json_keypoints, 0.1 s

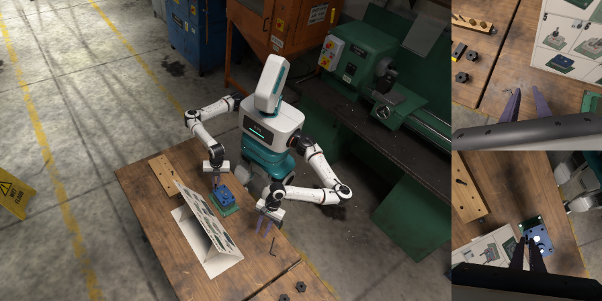R 457 2 1026, 1 1 -100, -71 70 0, 12. L 488 341 1000, 33 8 -94, 22 -98 0, 32. Base. Camera 1111 630 2310, -50 -44 -75, -69 72 4
{"right": {"points": [456.7, 1.4, 1146.4, 468.8, -9.0, 1026.4, 446.1, 13.3, 1026.4]}, "left": {"points": [447.9, 331.7, 1112.4, 493.3, 315.8, 999.4, 481.8, 366.4, 999.6]}, "base": [0.0, 0.0, 0.000]}

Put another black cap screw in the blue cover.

{"right": {"points": [456.8, 1.3, 1144.4, 465.4, -4.2, 1024.4, 449.5, 8.5, 1024.4]}, "left": {"points": [447.9, 331.8, 1112.4, 493.2, 315.9, 999.4, 481.8, 366.5, 999.6]}, "base": [0.1, 0.0, 0.000]}
